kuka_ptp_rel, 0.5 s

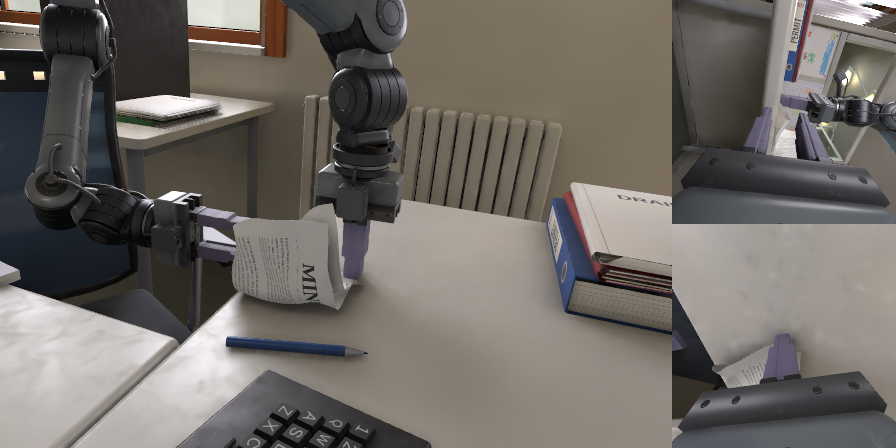R joints 66 -18 -125 23 -57 13 -123, 539 16 13, 1 0 -100, 100 -10 1, 0. L joints -5 3 -65 54 69 21 -53, 378 58 8, 100 -7 0, 0 0 100, 35. Torso joints 470. Base. Camera 599 -557 291, -14 92 -36, 98 18 7

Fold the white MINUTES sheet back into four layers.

L: PTP_REL {A1 0.56, A2 2.00, A3 -1.98, A4 6.07, A5 -2.12, A6 -4.89, A7 -4.05}
L: GRIP(23.2)
